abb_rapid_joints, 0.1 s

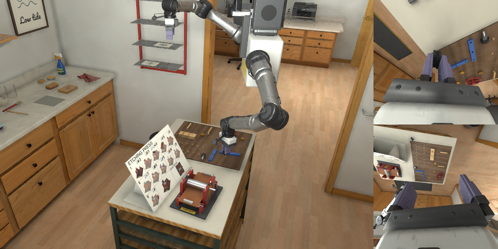R joints 122 21 -99 79 -62 98 -123, 544 -87 699, 0 0 -100, 0 -100 0, 94. L joints -28 77 -28 133 38 -62 89, 191 374 182, 0 -1 -100, 54 -84 1, 15. Torso joints 748. Base. Camera 345 1841 1195, 4 -86 -50, -100 -5 1
T_ROB_R: MoveAbsJ [121.7,21.3,-99.2,79.1,-61.5,98.2,-122.5], vmax, fine, tool0;
T_ROB_R: g_MoveTo 94.0;
T_ROB_L: MoveAbsJ [-27.5,77.0,-27.6,132.8,38.5,-62.2,88.9], vmax, fine, tool0;
T_ROB_L: g_MoveTo 15.3;
Set_torso [747.7];
Set_base [0.0,0.0,0.0];

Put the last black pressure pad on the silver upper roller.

T_ROB_L: MoveAbsJ [-30.5,85.6,-24.0,126.9,46.9,-51.8,93.1], vmax, fine, tool0;
T_ROB_L: g_MoveTo 0.3;
Set_base [0.1,0.1,0.0];
